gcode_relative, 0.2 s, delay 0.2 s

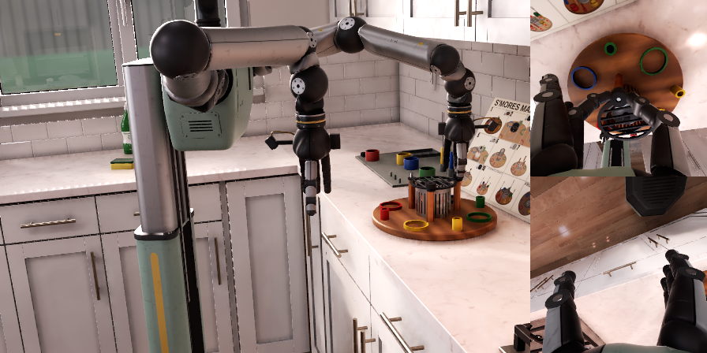R 339 -359 192, 0 0 -100, 0 100 0, 126, tips 0 -75 145, 23 74 147, 0 74 147, -23 74 147. L 684 51 129, 1 1 -100, 2 -100 -1, 19, tips 0 20 145, 23 -89 140, 0 -17 146, -23 -78 145. Base. Camera 455 -1612 573, -16 95 -26, 99 15 -7

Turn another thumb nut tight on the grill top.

T2 G91 G1 X0.2 Y-0.5 Z0.4 A-0.1 B-0.1 C-11.3 S4.5
